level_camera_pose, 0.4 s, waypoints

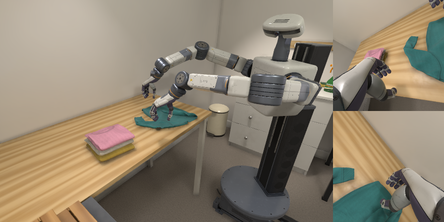R -108 427 1143, 9 100 -4, -92 10 39, 44, tips 15 17 124, 21 77 126, 4 76 125, -13 77 122, -28 79 109. L -16 414 812, 0 100 0, 98 0 -20, 44, tips 15 -17 124, 21 -76 125, 4 -76 125, -12 -77 122, -28 -79 109. Base. Camera 1315, 0 42 91, 100 -1 0
R473607536509600496408510539044t500500500i500500500m500500500r500500500l500500500 L496603453500600500598500480044t500500500i500500500m500500500r500500500l500500500 B500500500

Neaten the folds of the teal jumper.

R462617535503600499408503539042t500501500i500499500m500499500r500499500l500499500 L488613467500600500597500523044
